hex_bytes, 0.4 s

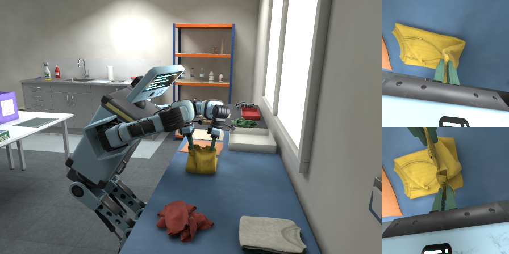R 13 523 1470, 21 98 -4, -16 0 -99, 6. L 124 525 1458, -18 98 3, -15 0 -99, 7. Base. Camera 662, 0 27 96, 100 -2 0

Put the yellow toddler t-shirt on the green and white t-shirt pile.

800800800800800800F21800800800800800800F137F5A75800
